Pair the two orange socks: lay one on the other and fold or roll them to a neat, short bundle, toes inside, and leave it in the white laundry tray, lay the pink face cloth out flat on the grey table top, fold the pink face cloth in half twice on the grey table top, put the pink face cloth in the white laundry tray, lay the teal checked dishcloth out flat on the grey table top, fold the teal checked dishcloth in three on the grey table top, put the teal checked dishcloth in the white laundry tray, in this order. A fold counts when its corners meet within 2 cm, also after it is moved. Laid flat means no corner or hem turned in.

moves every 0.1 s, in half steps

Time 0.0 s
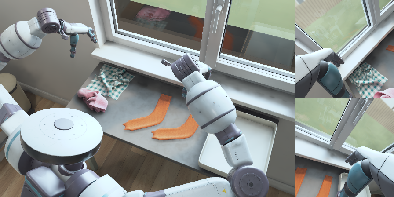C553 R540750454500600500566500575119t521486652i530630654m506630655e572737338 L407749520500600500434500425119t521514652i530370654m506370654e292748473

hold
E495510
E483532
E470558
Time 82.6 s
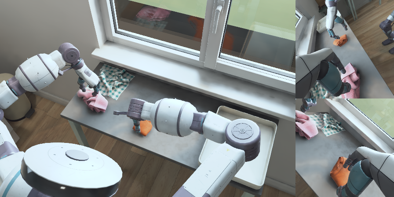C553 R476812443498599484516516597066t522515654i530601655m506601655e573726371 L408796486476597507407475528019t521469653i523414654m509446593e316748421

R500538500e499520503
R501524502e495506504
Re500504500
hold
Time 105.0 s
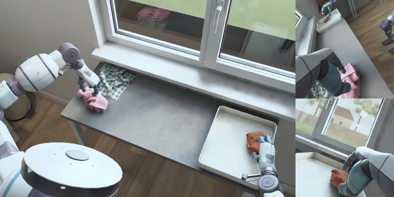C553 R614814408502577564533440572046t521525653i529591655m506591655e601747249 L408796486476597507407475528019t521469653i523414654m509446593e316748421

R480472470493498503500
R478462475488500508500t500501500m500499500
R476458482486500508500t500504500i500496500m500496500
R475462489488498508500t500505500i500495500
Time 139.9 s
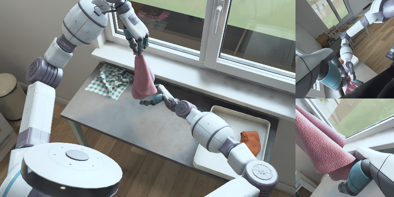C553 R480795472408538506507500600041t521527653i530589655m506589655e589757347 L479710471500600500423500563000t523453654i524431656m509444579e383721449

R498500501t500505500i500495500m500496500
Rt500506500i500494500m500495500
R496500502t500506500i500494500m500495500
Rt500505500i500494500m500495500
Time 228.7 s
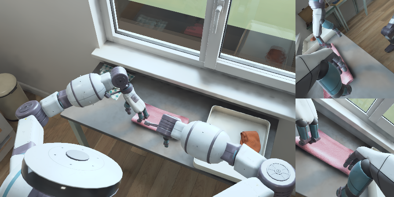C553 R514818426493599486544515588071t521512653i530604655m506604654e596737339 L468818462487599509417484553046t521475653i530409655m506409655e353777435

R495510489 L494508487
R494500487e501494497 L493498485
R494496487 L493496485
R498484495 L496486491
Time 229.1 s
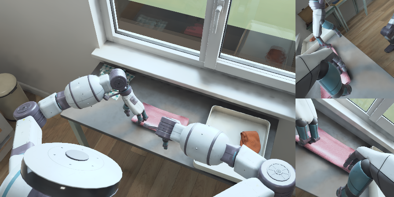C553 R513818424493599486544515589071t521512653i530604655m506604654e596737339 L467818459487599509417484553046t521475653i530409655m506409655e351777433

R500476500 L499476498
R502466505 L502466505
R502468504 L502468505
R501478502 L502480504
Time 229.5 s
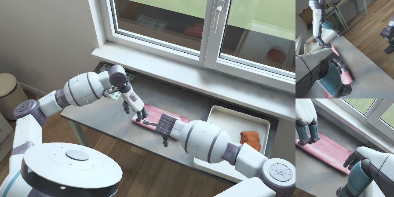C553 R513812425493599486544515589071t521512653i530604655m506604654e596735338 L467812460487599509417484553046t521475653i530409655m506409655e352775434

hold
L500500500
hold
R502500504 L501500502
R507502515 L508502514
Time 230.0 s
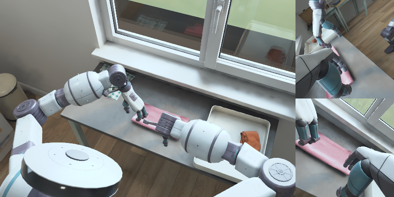C553 R513811425493599486544515588071t521512653i530604655m506604654e596734338 L467812460487599509417484553046t521475653i530409655m506409655e352775435

R513502529e497496508 L515502528
R522506547500502500500e492494517 L525506546
R526510556 L529510555
R520520548 L526520547500502500500
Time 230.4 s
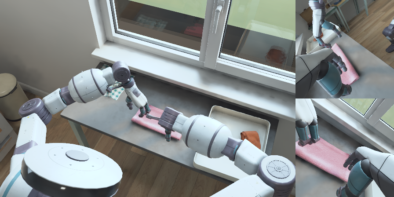C553 R517812433493599486545516588071t521512653i530604655m506604654e595734341 L471813468487599508417484553046t521475653i530409655m506409655e359775437

R514530531 L517530532
R507536515 L507536515
R502534504 L500534504
R500522500 L500522500
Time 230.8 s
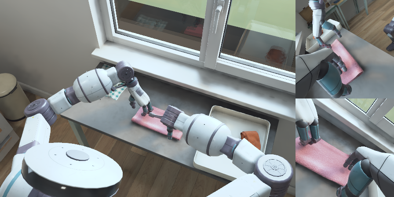C553 R518819438493599486545516588071t521512653i530604655m506604654e594738343 L473819472486599508417484554046t521475653i530409655m506409655e363778437

hold
hold
hold
R499502498 L499502498
R499506498 L498506501
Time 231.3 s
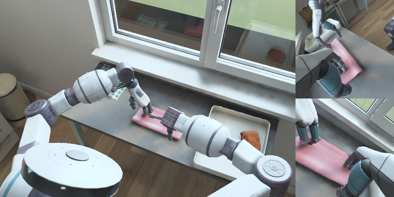C553 R519820437493599486545515588071t521512653i530604655m506604654e594739343 L473820472487599509417484554046t521475653i530409655m506409655e362778437

R499510498 L498508501
R500510500 L498510501
R500510500 L498510501
R499510498 L498510501
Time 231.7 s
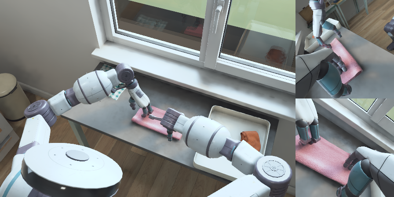C553 R518822437493599487545515588071t521512653i530604655m506604654e594740343 L473821472487599509417484554046t521475653i530409654m506409654e362779437

L498510501
hold
hold
R503508503496496502500 L495510494501494502500
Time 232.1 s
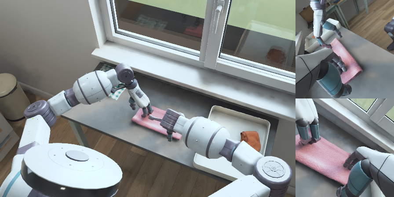C553 R518822437494599487545514588072t521512653i530604655m506605654e594740343 L473822472488599508417485554046t521475653i530410654m506409654e362779436

R509508505496484502500 L492510477501484502500i499499501
R517508508498474501500 L487512462499472503500
R522508510498466501500m500502501 L486512449499466503500i500497501
R524508513499462503500i500503500 L488512444499462503500
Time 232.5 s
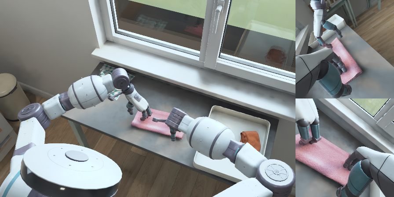C553 R521822439497599486527515595069t521512653i530602655m506602654e595740340 L471822464486599506408485536045t521476653i529411655m506410654e355780434

R522508514499460503500m500503501 L489512441499462503500i501495501m500498501
R520510515498460501500m500504501 L493514442499462503500
R518510516498462501500i500504499m500505501 L495514441498462501500
R517510519496462502500 L499512439498460501500i502494500m500498501
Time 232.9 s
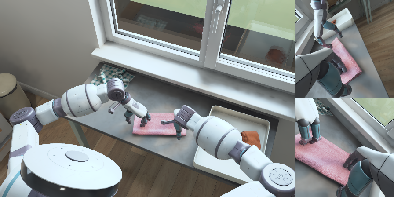C553 R525822441501599486500514599070t521512653i530603654m506602654e597739336 L470822452485599502402485510045t521476653i529411655m506409654e346782429

R515510519496460502500i500505500m500506501 L501512440499460503500
R512510521498460501500 L506512440499462503500m500498501
R509512520498462501500i500504501m500507502 L508512441497462503500i501495501
R505512522498462501500 L510512440497462503500
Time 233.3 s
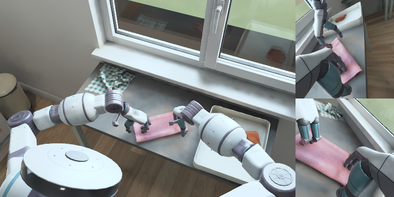C553 R527822445505599486473515595072t521512653i530604654m506603654e597739336 L471822441485599498403485482047t521476653i530408654m505409655e343784426

R503512521496460502500 L513512441499462503500
R501512522496460502500m500506501 L516512442499462503500
R498514521496460502500 L518510443496462502500m501499500
R496514520497460499500i500502500 L522510446496462502500i500497501
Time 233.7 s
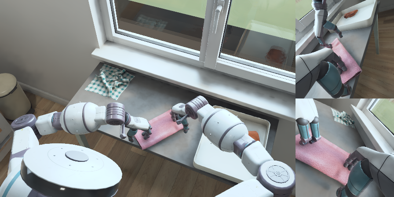C553 R527822449508599488448514584072t521512653i530605655m506603654e596740339 L475822429487599494411486457048t521476653i530407655m506407655e345789425

R494512520497460499500 L524510447497462503500i500498500
R489512520496462500500 L527508448497462503500
R487514519496462500500m500506501 L530510451497460503500i501499500m500501500
R483514516497460499500 L533508452497460503500
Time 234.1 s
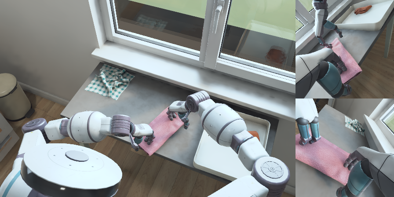C553 R525822453511599491427514567072t521512653i530605655m506604654e593743344 L480822420489599490426485434048t521476653i530407654m506407654e355797424

R482512515497460499500i500502500m500507501 L534508454497462503500i501500501
R482512515497462499500 L534508458497464503500
R482512513495466498500 L532508464498466501500m500502501
R487512510497474497500i501501500 L522508472498476501500
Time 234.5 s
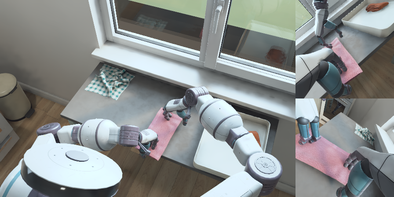C553 R522822456512599494413514547072t521512653i530605655m506605654e589746349 L487822412492599488445486418047t521476653i530408655m506408655e370805423

R492514506497486497500 L511508486499488503500m500502500
Li500500499
hold
Lm500502500
hold
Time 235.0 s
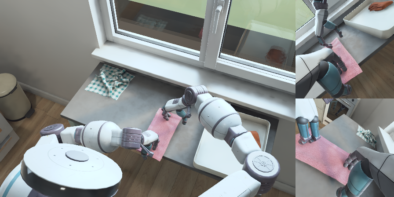C553 R522822456513599494411514544072t521512653i530604654m506605654e588747351 L487822411492599488447486416047t521476653i530408654m506408655e373806422

Ri499502500m499506502
R500502500 L499502498i500501501m500503500
R500482500 L499490498499500498500
R503466497497504499500t500503500i500497500m500498500e506472495 L498484496506500493500
R509454487497514503500t501504500m500496499 L497482493514500487500i499501500
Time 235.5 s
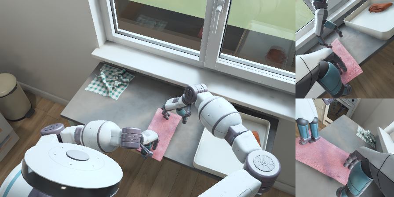C553 R522819456513599493412515545074t521512653i530605654m505608656e588745351 L487820411494599490447488416046t521476653i530409655m506410655e373806423

R516456477497522508500t500501500i500499500m501499499 L494488487522500481500m500499500
R520468471498526510500t500501500i500498500m500499499 L493500485528500479500m500498500e455504483
R522478472498528510500i500499500 L495508485529500476500e450508477
R524482471497530512500t500506500i500495500m500496500 L493512485529500476500i501500500e447514471
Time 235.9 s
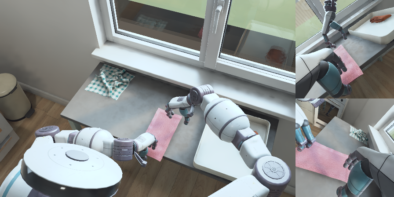C553 R525812451506599490420510559068t521515653i530602654m506605654e594741342 L487819409508599507447510416046t521476653i529409655m506409655e365807420

R523486470497530512500t500501500i500499500m500499500 L493514485530500475500e448518469
R525486469497530512500i500499500 L492514488530500475500
R523486468496530511500t500497500i500501500m500499500 L495514489530500473500
R523486468496530511500i500501500m500498500 L494516492530500475500
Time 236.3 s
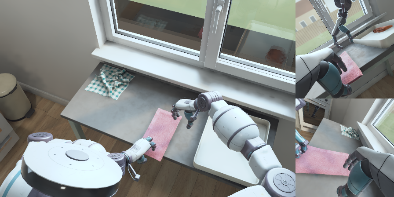C553 R530809444495599488434506575065t521516653i530600654m506603654e599740331 L486822408525593527451537421046t521476653i530409655m506409655e355811413

R523486470499530512500 L496518491530500475500
R523486470499530512500 L495520494529500476500e452512462
R524486467497530512500 L498520495529500476500e456510465
R525484464497532512500 L497520499530500475500e460510465
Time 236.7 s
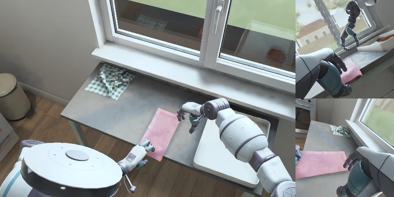C553 R534806438485598489451503587066t521515653i530601654m506601654e603739319 L486824407540580545459560431046t521476653i530409655m506409655e346814405

R527484463497534512500 L498522501529500476500e466514465
R526482462497536512500 L498522501527500477500e473512470
R527482463497536512500 L502522504527500477500t500496500i500505500m500504500e482510475
R528484461497534512500 L504522509526500479500t500494500i500506500m500506500
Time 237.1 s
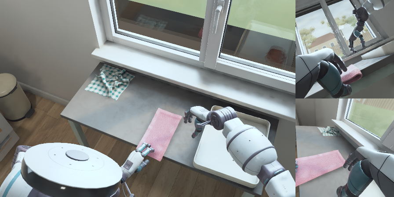C553 R539802431474596492474501597066t521515653i530601654m506601654e607737306 L487827408552562559470578445045t521475654i530410655m506409655e341816399

R524486467497530512500 L507518516524500480500i500506500
R516492477497520508500 L511512524522500481500t500495500i500507500m500506500
R508496490500510504500 L510508522518500485500t500495500i500507500m500506500
L504502514t500495500i500507500m500506500
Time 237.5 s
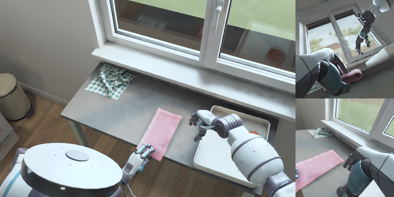C553 R542800426467594495490501599066t521515653i530601654m506601654e608737296 L489829412559545567480589458030t521468654i530419655m506417655e341818396

L500498504t500495500i500507500m500506500
L497496499500500500500t500495500i500507500m500506500
L499496498t500495499i500507499m500506499
L499496498t500494499i500508499m500507499
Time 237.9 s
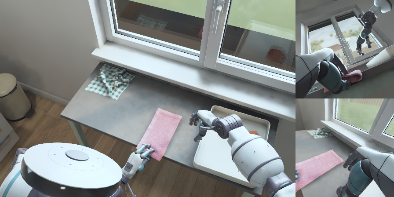C553 R542800426467594496490501599066t521515653i530601654m506601654e608737296 L489828412559544568481589459017t522463653i530427655m506423655e341818396

L499496498t500495500i500507499m500506499
Li500506500m500506500
L499498498t500496500i500507499m500506499
L499496498t500494500i499507499m500507499
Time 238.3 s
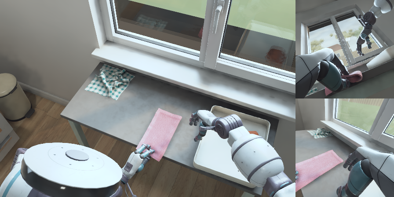C553 R542800426467594496490501599066t521515653i530601654m506601654e608737296 L488827412559544568481589459009t522459654i530432656m506427656e341818396

L499496498i499508499m500508499
L499496498t500498499i500503499
L499496498t500492498i500507498m501504498
L499496498t501486496i499510496m501506496
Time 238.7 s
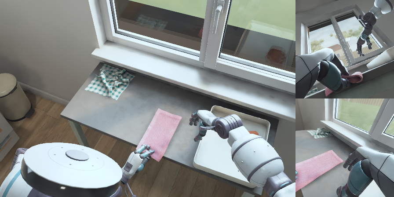C553 R542800426467594496490501599066t521515653i530601654m506601654e608737296 L488826411559544568481589459006t522459654i530434656m505431656e340818396

L499496498t501481494i499514495m501507496
L499496498t501481494e501496506
hold
hold
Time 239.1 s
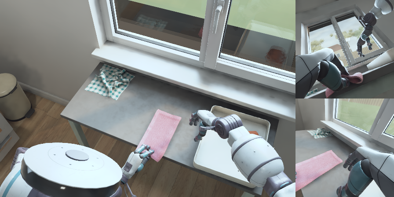C553 R542800426467594496490501599066t521515653i530601654m506601654e608737296 L488826411559544568481589459003t522457654i530434656m506433655e341817397

L499500498
hold
hold
L502480505491500504500
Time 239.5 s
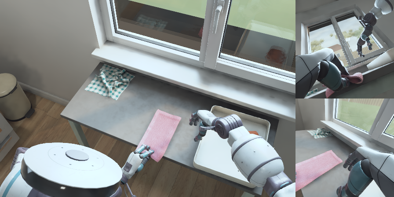C553 R542800426467594496490501599066t521515653i530601654m506601654e608737296 L488825411559544568481589459003t522457654i530434656m506433655e340817397

L506460513482500508500
L512444525472502511500e509478535
Re501492502 L516444539467502510500e516468550
R500500500 L521440550464504512500
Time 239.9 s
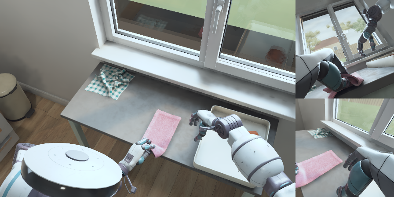C553 R542800426467594496490501599066t521515653i530601654m506601654e608737296 L490817415556559558475579444002t522457654i530435656m506433655e342813403

L524440553464504512500
L526440552462504513500
L527444554462504513500e536444569
L525448555462504513500e536436569
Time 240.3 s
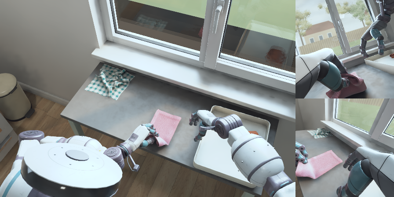C553 R542800426467594496490501599066t521515653i530601654m506601654e608736296 L495806425552576539468560427002t521457654i530435655m506433654e348804416

L524454557463504515500e535436563
L525466555463502515500e536444554
L524478553463502515500
L523494551463502515500
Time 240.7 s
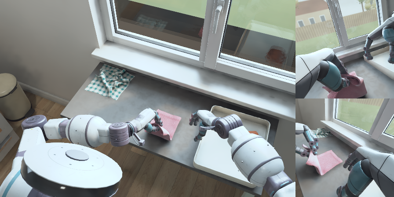C553 R542800426467594496490501599066t521515653i530601654m506601654e608736296 L500799436544588517462535415002t521457654i530435655m506433654e356792427

L523504551463502515500
L523518551463502515500
L523526551464500517500e536476525
L522534549464500517500
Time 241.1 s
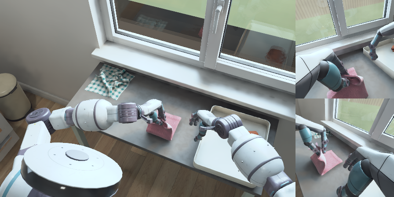C553 R542800426467594496490501599066t521515653i530601654m506601654e608736296 L504802445534594492459508409002t521457654i530436655m506434654e363787433

L522534549465500516500
L522538549465500516500
L523542547465500516500
L523544546464500517500
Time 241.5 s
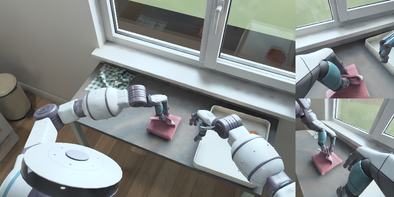C553 R542800426467594496490501599066t521515653i530601654m506601654e608736296 L508810454523592469459480411002t521457654i530436655m506434654e372785436

L521544546465500516500
L519542542467500515500
L517538536474500514500
L510522522484500509500
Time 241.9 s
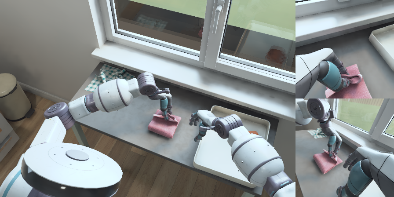C553 R542800426467594496490501599066t521515653i530601654m506601654e608736296 L511818461514584447462455419002t521457654i530436655m506434654e384785438

L503508507
L500500500
L498500501502498499500
hold
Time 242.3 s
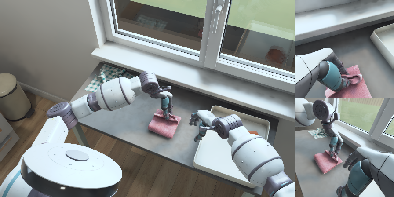C553 R542800426467594496490501599066t521515653i530601654m506601654e608736296 L512819462513583446463453420002t521457654i530436655m506434654e386785438

hold
hold
hold
L499498498t502483495i499511496m500504498
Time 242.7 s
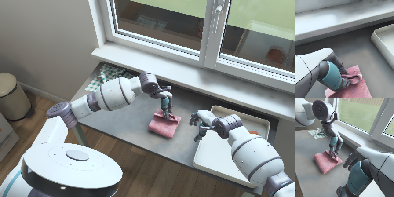C553 R542800426467594496490501599066t521515653i530601654m506601654e608736296 L512819462513583446464453419002t521457654i530436655m506434654e386785438

L499496498t501492497i499501498m500497499
Lt501504499i500488500m500488500e497492503
L500496500t501510500i500482500m500486500
L500496500t501512500i500483499m500486500
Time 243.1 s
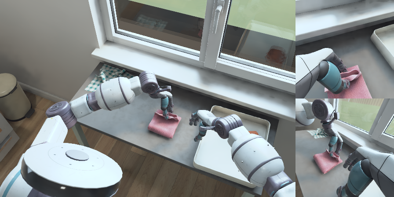C553 R542800426467594496490501599066t521515653i530601654m506601654e608736296 L512818462513583446464453419021t521463653i530422655m506421654e385784438

L501496497i500490499m500493500
L501496497t500503500i500497500
L501494502
L504490509t500499500i500501500
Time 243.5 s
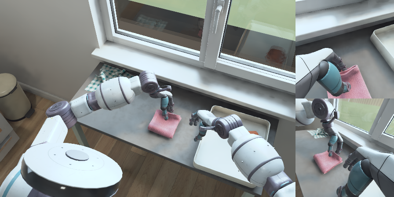C553 R542800426467594496490501599066t521515653i530601654m506601654e608736296 L512817462513583446464453419031t521468653i530416655m506416654e386783438

L508486518
L511480528502500499500
L508474536507500497500
L500464539518500492500
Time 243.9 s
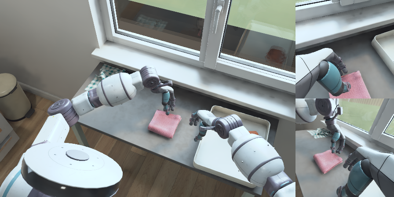C553 R542800426467594496490501599066t521515653i530601654m506601654e608736296 L514813468514585448463456418030t521467653i530417654m506416654e388781439

L488458541529502487500t500503500i500498500m500498500
L471456537532506483500t500506500i500494500m500494500
L459460532531512481500t500508500i500493500m500493500
L445472523523522483500e414494491
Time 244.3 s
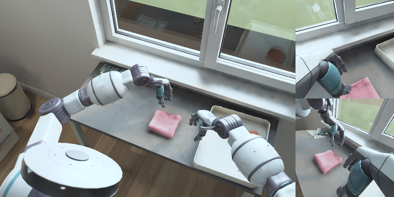C553 R542800426467594496490501599066t521515653i530601654m506601654e608736296 L508805476522592467454479414043t521474653i530411654m506410654e378779439

L436482514515530484500t500503500
L429490508507536486500i500499500
L428494502501540488500
L428494502500540491500
